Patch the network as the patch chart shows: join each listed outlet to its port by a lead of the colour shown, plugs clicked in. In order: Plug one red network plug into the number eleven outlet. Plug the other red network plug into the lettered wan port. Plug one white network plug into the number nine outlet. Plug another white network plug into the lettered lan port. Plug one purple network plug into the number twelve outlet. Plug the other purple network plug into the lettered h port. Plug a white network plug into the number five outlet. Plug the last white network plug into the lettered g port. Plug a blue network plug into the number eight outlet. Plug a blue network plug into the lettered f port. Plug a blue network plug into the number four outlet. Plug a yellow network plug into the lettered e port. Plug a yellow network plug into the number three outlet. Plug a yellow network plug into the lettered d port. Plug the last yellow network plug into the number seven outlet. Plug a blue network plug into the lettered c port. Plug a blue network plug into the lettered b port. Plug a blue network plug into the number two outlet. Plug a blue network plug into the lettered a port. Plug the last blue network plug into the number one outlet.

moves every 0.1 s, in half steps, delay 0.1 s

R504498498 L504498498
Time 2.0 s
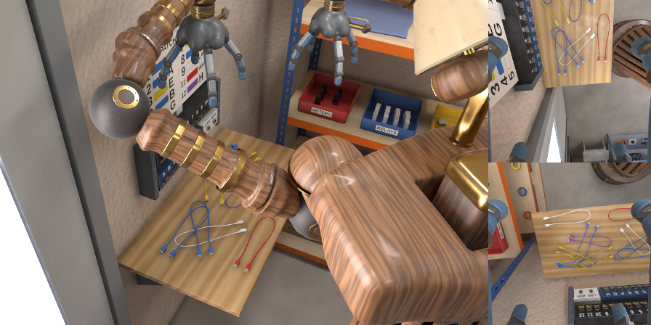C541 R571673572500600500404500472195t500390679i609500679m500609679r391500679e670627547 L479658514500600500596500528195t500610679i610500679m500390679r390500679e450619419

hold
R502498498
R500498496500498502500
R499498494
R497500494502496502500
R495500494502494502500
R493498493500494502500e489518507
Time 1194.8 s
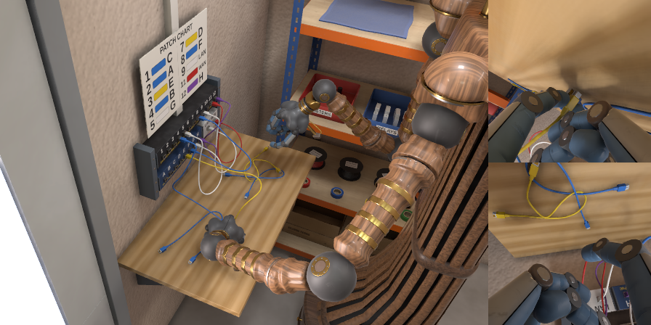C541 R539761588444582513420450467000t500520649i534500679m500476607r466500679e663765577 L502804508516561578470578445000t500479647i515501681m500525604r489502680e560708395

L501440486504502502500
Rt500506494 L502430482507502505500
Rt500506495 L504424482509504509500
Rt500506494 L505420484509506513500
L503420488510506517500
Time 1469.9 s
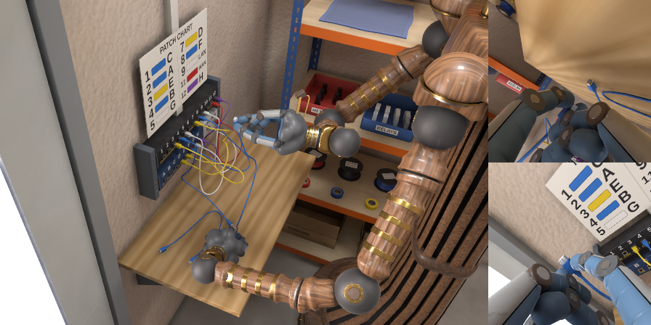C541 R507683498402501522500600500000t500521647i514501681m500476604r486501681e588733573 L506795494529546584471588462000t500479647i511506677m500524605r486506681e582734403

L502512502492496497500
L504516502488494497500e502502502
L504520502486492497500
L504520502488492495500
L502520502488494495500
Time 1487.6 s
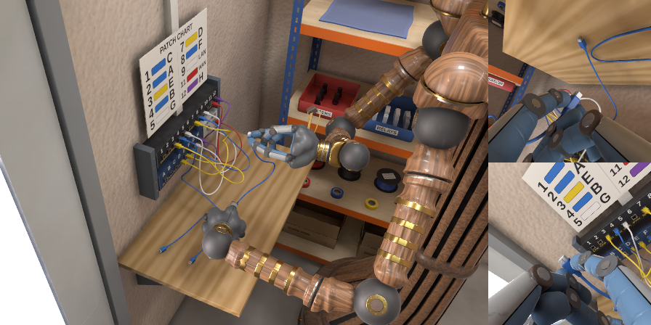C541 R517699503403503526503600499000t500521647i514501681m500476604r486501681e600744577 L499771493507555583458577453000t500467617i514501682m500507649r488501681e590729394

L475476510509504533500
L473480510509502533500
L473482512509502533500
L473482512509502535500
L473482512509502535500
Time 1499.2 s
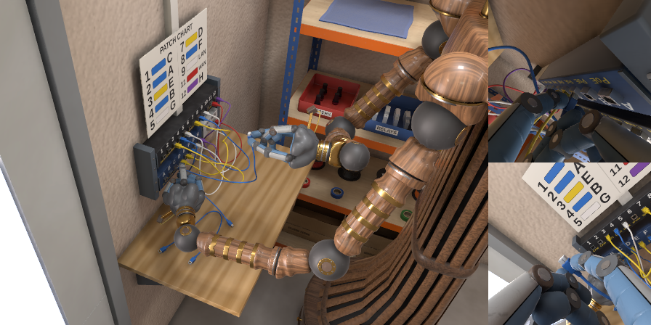C541 R517699503403503526503600499000t500521646i514501681m500476605r486501681e600744577 L459759530483495598402495483000t500467617i514498681m500507649r487499680e570744433

hold
Li495500498r504501499
Lt500499505i491500497m500509492r506501498
Li488500495r509502496
Lr512502494
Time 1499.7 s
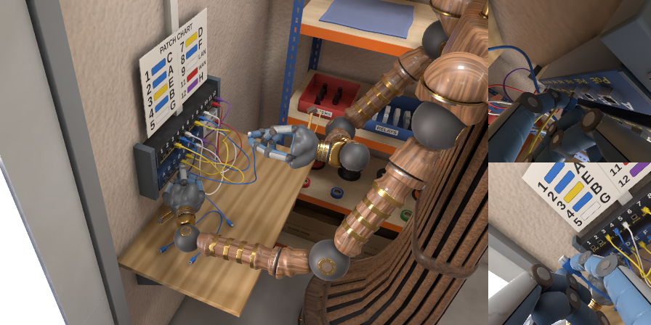C541 R518699503403503526503600499000t500521647i514501681m500476604r486501681e600744577 L459759530483495598402495483000t500467616i514499681m500508648r487499681e570744433

Li485503492r515503492
Li484504491r517503491
hold
hold
hold
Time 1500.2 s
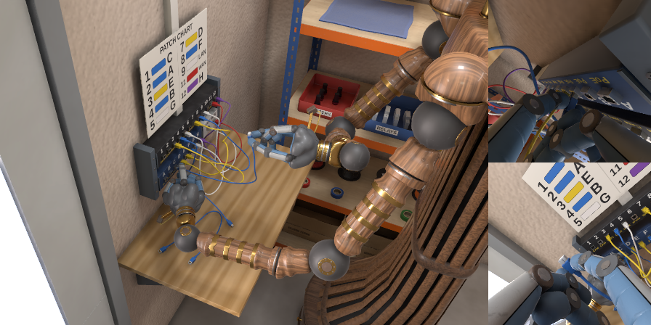C541 R518699503403503526503600499000t500521646i514501681m500476605r486501681e600744577 L459759530483495598402495483000t500467617i513499681m500508649r487501681e570744433

hold
L502498502
L504498502
hold
L504500502
hold
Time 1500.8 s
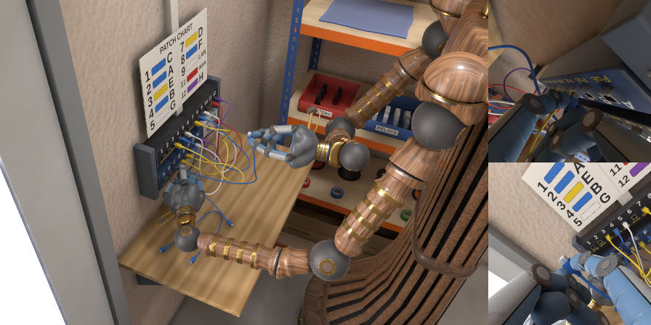C541 R517699503403503526503600499000t500521647i514501681m500475604r486501681e600744577 L459759530483495598402495483000t500467616i513500681m500508649r487501681e571744433

L504498502
L504498500
hold
hold
L502498498
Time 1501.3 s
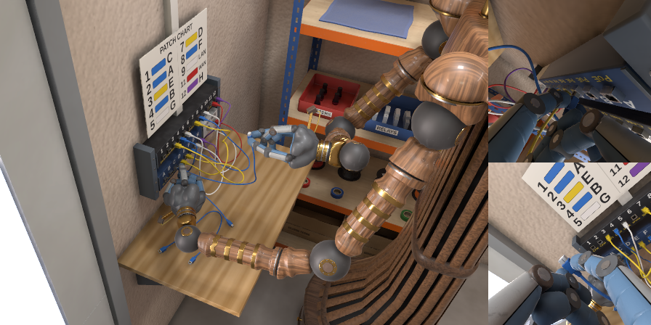C541 R517699503403503526503600499000t500521646i514501681m500476605r486501681e600744577 L460759530483495598402495483000t500467617i513501681m500508649r487502681e571744433

hold
hold
hold
hold
L502498500500498502500
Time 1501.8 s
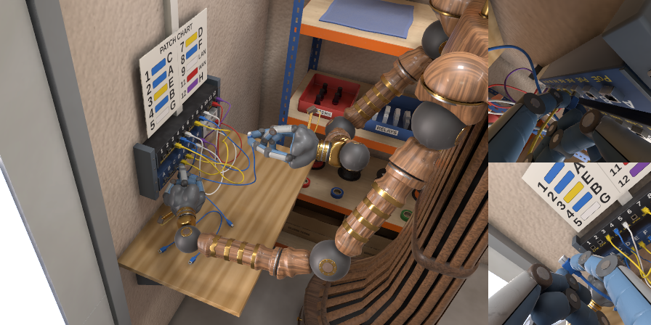C541 R517699503403503526503600499000t500521647i514501681m500475604r486501681e600744577 L459759530483495598402495483000t500467617i513501681m500508649r487502681e571744433

L502498500502496504500
L504498502502494504500
L504498502500492504500
L504498502500492504500
L502498502502492504500
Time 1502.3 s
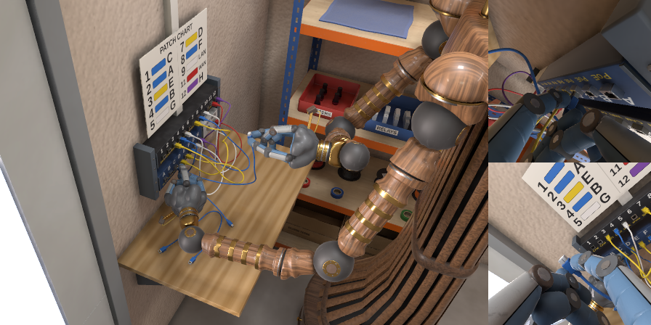C541 R517699503403503526503600499000t500521646i514501681m500476605r486501681e600744577 L460759530478494597403492478000t500467616i513501681m500508649r487502681e574746434

L502498504502494504500
L502498504500494504500
hold
L500498504500496500500
hold
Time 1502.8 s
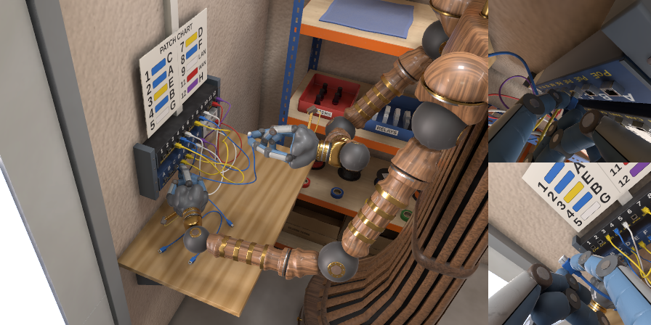C541 R518699503403503526503600499000t500521647i514501681m500475604r486501681e600744576 L459759530474492596404490473000t500467617i513500681m500508649r487501681e578749435

hold
L500498502t500499503i494501496m500509491r505499496
Lt500499504
Lt500499505i493502495r506499496
Li489503494r511500494
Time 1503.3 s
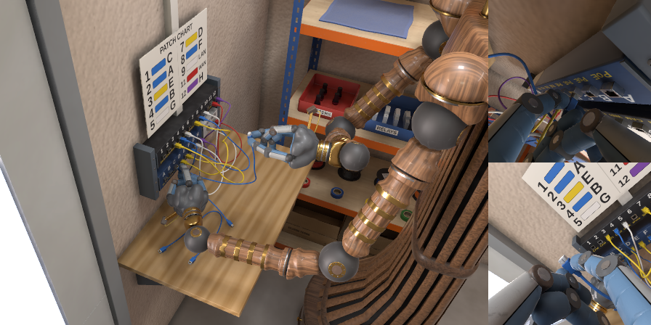C541 R517699503403503526503600499000t500521646i514501681m500476605r486501681e600744577 L459760530473492596404490472000t500467616i513499680m500508648r486499680e578749436

Li486504492r514501493
Li485504492
hold
L502496504
Lt500499503i495501498r504501498
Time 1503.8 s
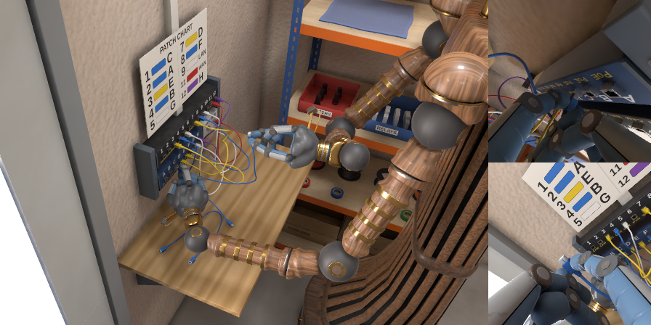C541 R518699503403503526503600499000t500521647i514501681m500475604r486501681e600744577 L459760531473492596404490472000t500467617i513500680m500508648r487500680e578749436

L502496504i492501497r507501497
Lt500499505i489501496r510502496
L504494504i487502494r513502494
Li484503492r515503493
L503494506i484504491r517502491
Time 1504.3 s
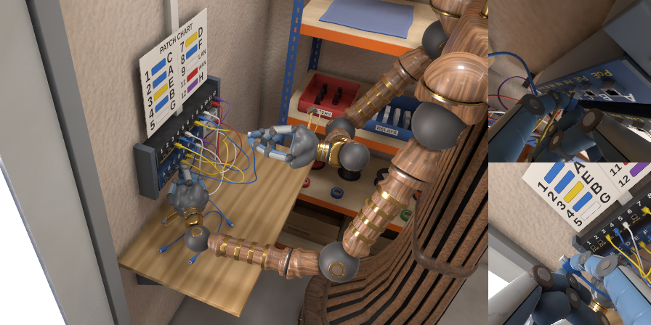C541 R517699503403503526503600499000t500521646i514501681m500476605r486501681e600744577 L460759531473492596404490472000t500467616i513499681m500508648r487500681e578749436

hold
hold
L500496504
hold
hold
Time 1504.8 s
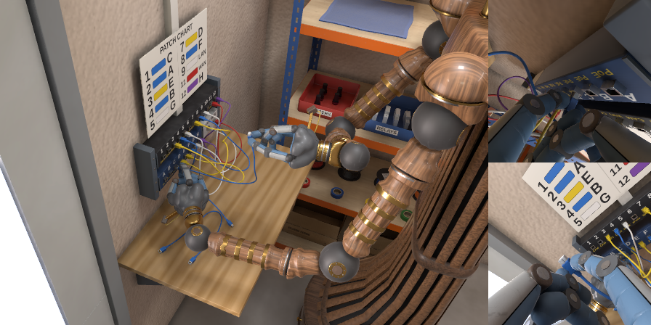C541 R518699503403503526503600499000t500521647i514501681m500475604r486501681e600744577 L460759531473492596404490472000t500467616i513499681m500508648r487501681e578749436

L500496504
hold
hold
hold
hold
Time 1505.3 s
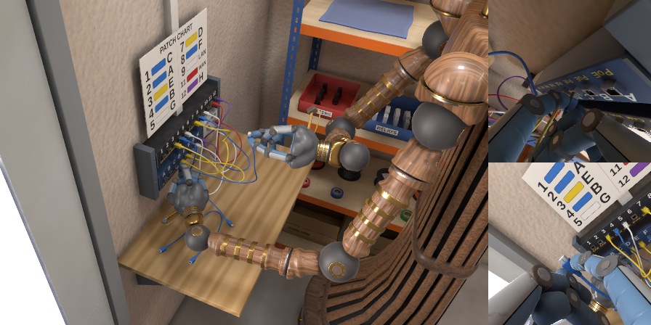C541 R518699503403503526503600499000t500521646i514501681m500476605r486501681e600744577 L460759531473492596404490472000t500467616i513499681m500508648r487501681e578749436

hold
L502496504
hold
L504496502
hold
L504496504
L504496504
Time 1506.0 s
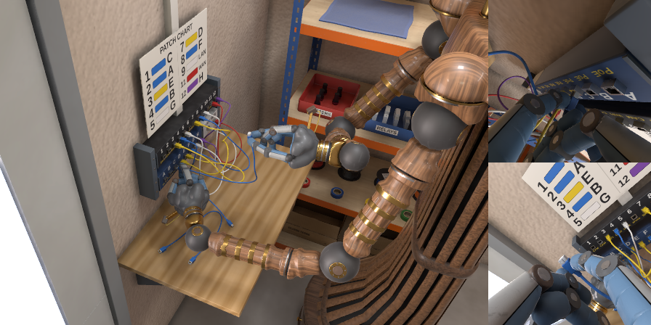C541 R517699503403503526503600499000t500521646i514501681m500476605r486501681e600744577 L460759531473492596404490472000t500467616i513500681m500508648r487502681e579750436

hold
hold
hold
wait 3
L500496504
hold
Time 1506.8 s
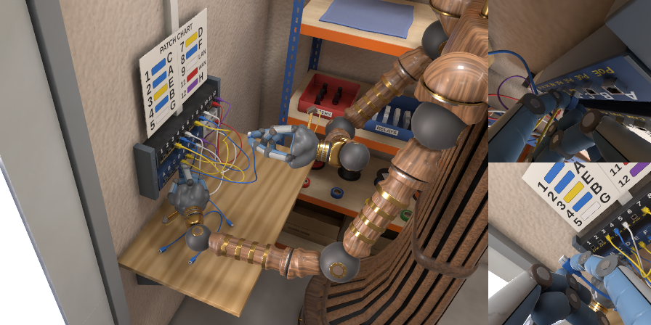C541 R517699503403503526503600499000t500521647i514501681m500475604r486501681e600744577 L460759531473492596404490472000t500467616i513501681m500508648r487503681e579750436

L500496502500500502500
L498498502502502504500
L498498502502504504500
L498498502502506504500
L498498502503506506500
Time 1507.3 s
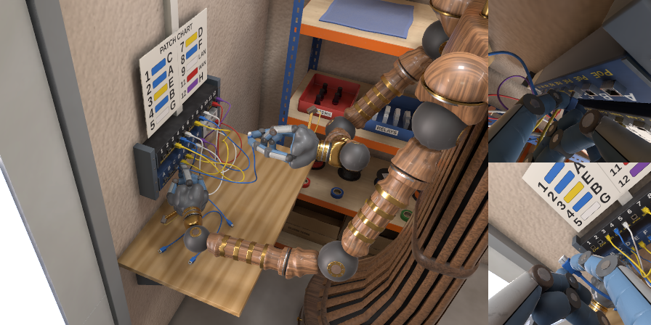C541 R518699503403503526503600499000t500521646i514501681m500476605r486501681e600744577 L460759531475491596404489474000t500467617i513500681m500508648r487502681e577749436

hold
L500498504500502502500
hold
L500498504500500502500
hold
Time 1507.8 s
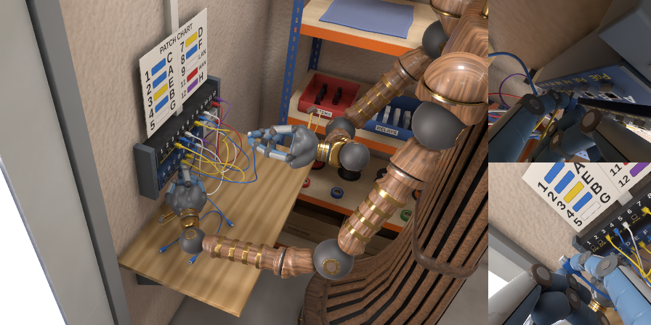C541 R518699503403503526503600499000t500521647i514501681m500475604r486501681e600744577 L459759531478489597404487477000t500467616i513499681m500508648r487501681e574747436

hold
L500496504500500498500
L500496504498500496500
L500496502495500494500
L500496502495500494500
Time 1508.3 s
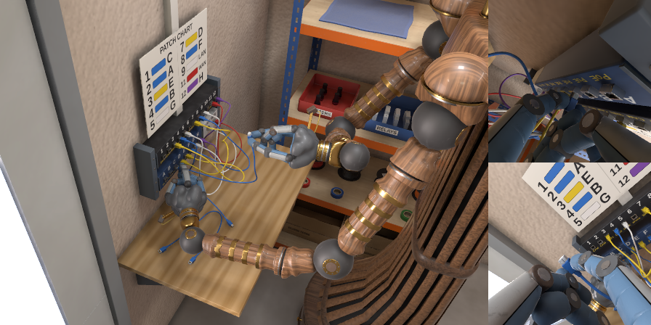C541 R517699503403503526503600499000t500521646i514501681m500476605r486501681e600744577 L459759531478490597404487477000t500467617i513499681m500508648r487501681e574747436

L500498504495500492500
L500498504495500492500
L500498502495500492500i496501497r504499497
L500498502493500493500i495502496
L500498502493502493500i494502496r505499497
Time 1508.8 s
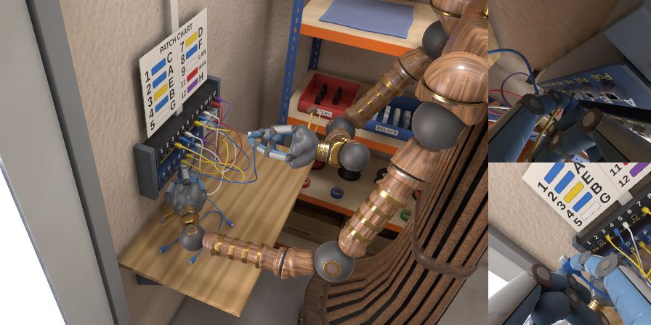C541 R518699503403503526503600499000t500521647i514501681m500475604r486501681e600744577 L459759531478495597403492478000t500467616i513499681m500508648r487501681e574746434

L502498502495502492500i490503494r508500495
L502498502495500494500t500499504i487504493r512501493
L502498502496500496500t500499503i485504492r514502492
hold
L502498502500500498500
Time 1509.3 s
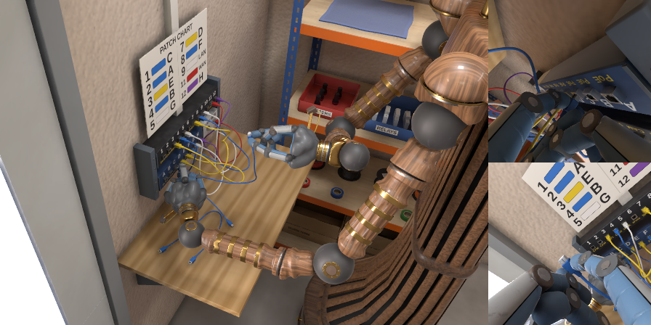C541 R517699503403503526503600499000t500521646i514501681m500476605r486501681e600744577 L459759531479501598402498479000t500467616i513500680m500508648r487499680e573745431

hold
Lt500499505i494499498r506501498
Lt500499506i492498497r509502497
L500498502i489498495r510502497
Li485499493r512504495
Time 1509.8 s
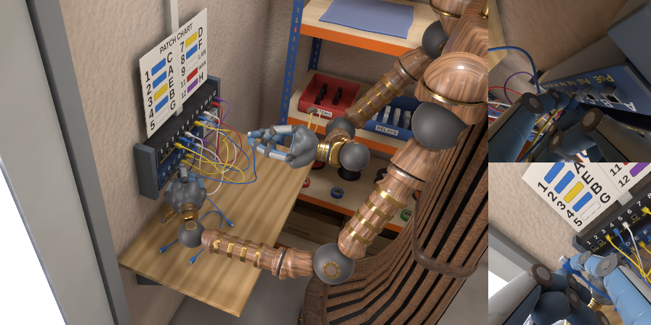C541 R517699503403503526503600499000t500521647i514501681m500475604r486501681e600744577 L459759531479501598402499479000t500467616i513500681m500508648r487499680e573745431

L498498504t500499503i483500490r515505492
L496498504i484502491r514507492
L496498504
L496500504
hold
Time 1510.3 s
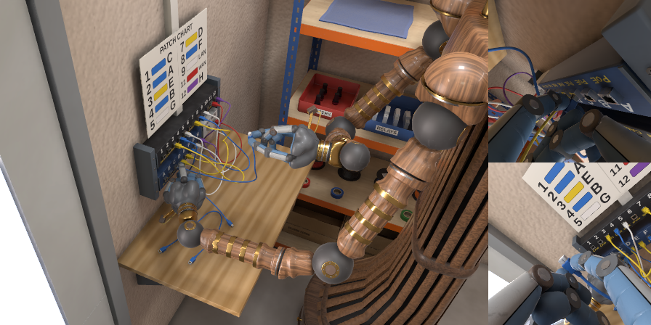C541 R518699503403503526503600499000t500521646i514501681m500476605r486501681e600744577 L458759531479501598402499479000t500467616i512498680m500508648r486499682e572744431

hold
L498500504500498502500
L498502504
L498504504500500504500
L498504504503500506500
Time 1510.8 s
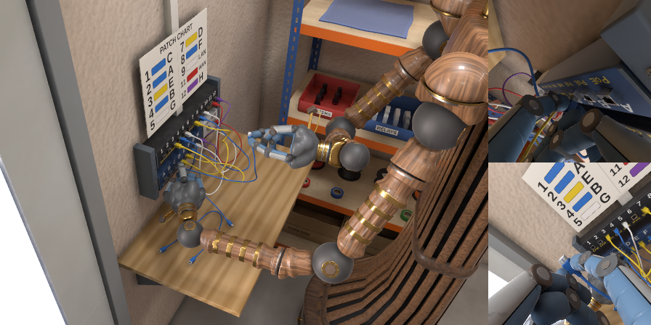C541 R518699503403503526503600499000t500521647i514501681m500475604r486501681e600744577 L458759531479501598402498479000t500467616i511497680m500508648r486500682e572745431

L498504504503498508500
L500504504503498508500
L498504504503500508500
L498504502503500510500
L498504502503498508500
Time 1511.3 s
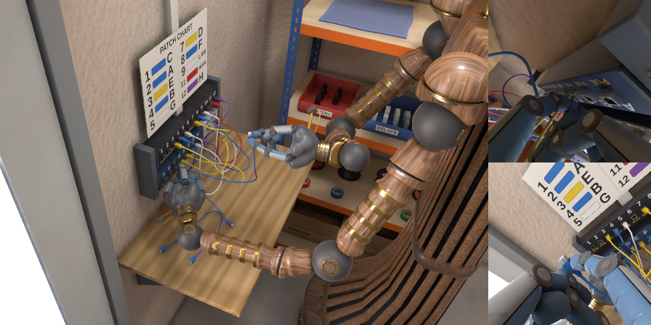C541 R518699503403503526503600499000t500521646i514501681m500476605r486501681e600744577 L458760531479496598403491479000t500467616i510497679m500508648r485501682e572745434

L498504504503498506500
hold
hold
hold
L498500504498500496500
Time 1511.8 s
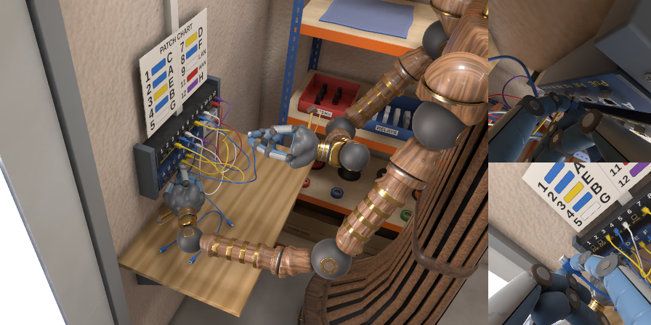C541 R518699503403503526503600499000t500521647i514501681m500475604r486501681e600744577 L458760531479493598403487478000t500467616i510497679m500508648r484501682e572746436

L498500504497500494500
L498500502495498492500
L500498502495498490500
L500498502495500490500t500499505i500505499
L498500504t500499506i500507499
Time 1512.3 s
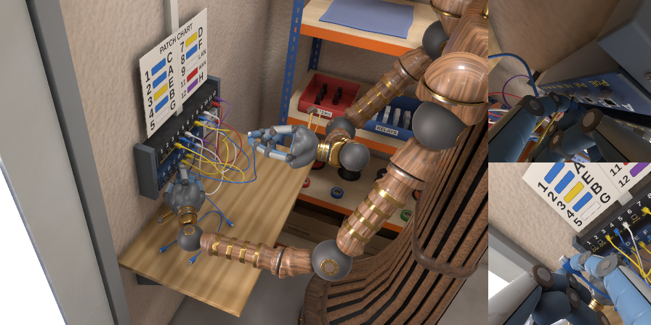C541 R518699503403503526503600499000t500521646i514501681m500476605r486501681e600744577 L458760531479496598403492478000t500467616i510497679m500508648r484501682e572746434

L498502502500498502500i500509498
L498504504503498508500i495509497r512502494
L500504504503500510500t500499503i489505494r509501495
L500502504503500510500i487499494r508501496
L500502504500500502500
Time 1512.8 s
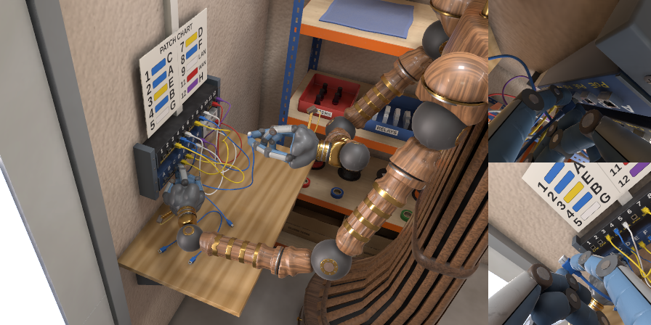C541 R518699503403503526503600499000t500521647i514501681m500475604r486501681e600744577 L458760531479495598403489478000t500467616i515506680m500508648r489501680e572746435

L500500502498500496500t500499504i493493498
L502498504497500494500i490490496
L502498504497500494500t500499506i488488495r508502496
L502498504498500496500i486488492r507502496
Li483490490r507502496
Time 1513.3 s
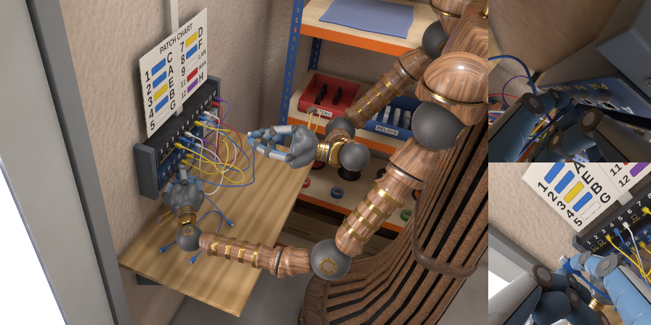C541 R517699503403503526503600499000t500521646i514501681m500476605r486501681e600744577 L457760531479495598403491478000t500467616i514499681m500508648r487499681e572745434

Li485495491r508501496
hold
hold
hold
hold
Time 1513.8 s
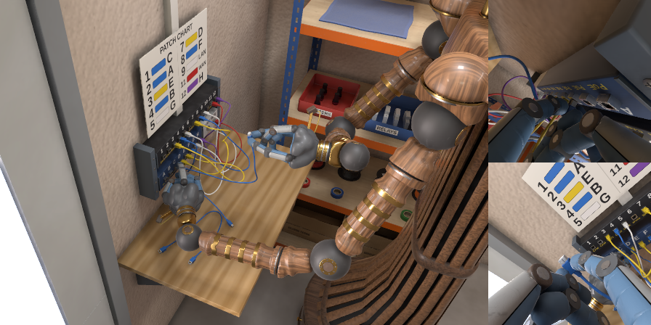C541 R517699503403503526503600499000t500521647i514501681m500475604r486501681e600744577 L457760531479496598403491478000t500467616i509492679m500508648r483499682e572745434

L506500501
hold
L508500501
hold
L506498501
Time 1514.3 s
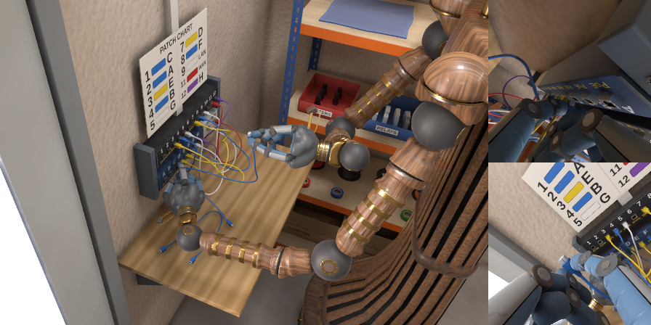C541 R517699503403503526503600499000t500521646i514501681m500476605r486501681e600744577 L458760531479496598403491478000t500467616i508490678m500508648r483501682e572746434

L506498501
hold
hold
hold
L506496497
L508496495
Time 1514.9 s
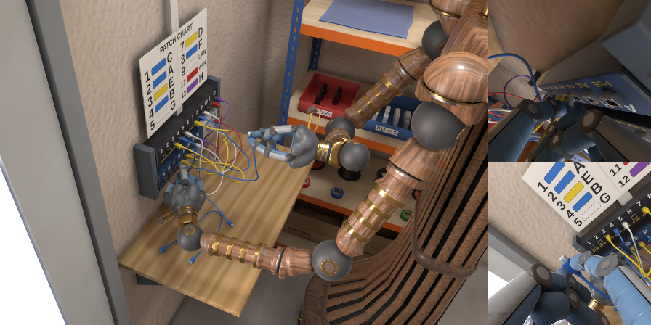C541 R517699503403503526503600499000t500521647i514501681m500476604r486501681e600744577 L458760531479496598403491479000t500467616i507490678m500508648r483501682e573746434

L507498489
L506496481
L506496473
L507496467
L509496461498498498500
